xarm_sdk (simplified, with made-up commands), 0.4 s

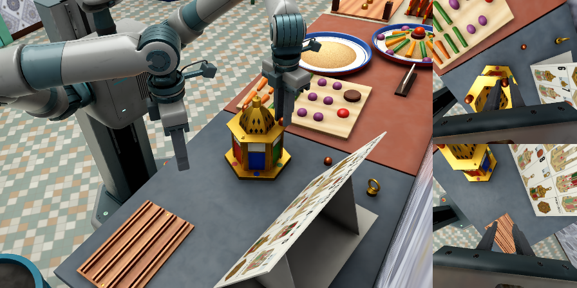R 604 -219 240, 0 0 -100, 82 -58 0, 42. L 651 114 154, 0 0 -100, 97 -23 0, 22. Base. Camera 1076 -572 794, -53 52 -67, 75 66 -8
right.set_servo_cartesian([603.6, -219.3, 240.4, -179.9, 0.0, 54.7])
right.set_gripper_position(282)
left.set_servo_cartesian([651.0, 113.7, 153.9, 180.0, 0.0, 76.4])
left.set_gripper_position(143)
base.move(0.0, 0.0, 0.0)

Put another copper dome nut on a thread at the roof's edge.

right.set_servo_cartesian([603.4, -219.3, 240.5, -180.0, 0.1, 54.7])
left.set_servo_cartesian([650.8, 113.8, 151.8, 179.9, -0.1, 61.3])
left.set_gripper_position(103)
base.move(-0.1, 0.1, 0.0)
